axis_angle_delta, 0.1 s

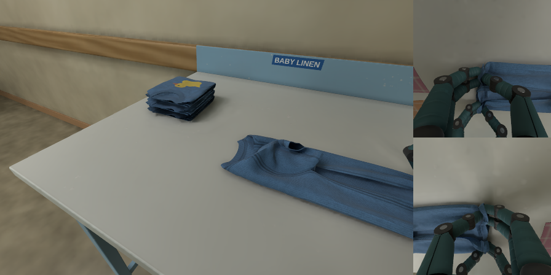R 486 -283 817, -7 7 -100, -24 -97 -6, 0, tips 0 -7 140, 12 8 143, -12 9 143. L 390 -261 817, 15 -5 -99, 24 97 -1, 0, tips 0 8 140, 12 -10 143, -12 -9 143. Base. Head 14 35. Camera 193 22 1054, 79 20 -58, 25 -97 0

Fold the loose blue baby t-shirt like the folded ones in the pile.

right position: 0.1 0.1 0.0; rotation: -0.76 -0.37 -0.54 0.1; thumb: 0.0 0.8 -0.4; index: 0.0 -0.8 -0.2; middle: 0.0 -0.9 -0.3
left position: 0.1 0.2 0.0; thumb: 0.0 -0.9 -0.4; index: 0.0 0.8 -0.3; middle: 0.0 0.8 -0.3
base: 0.0 0.0 0.0
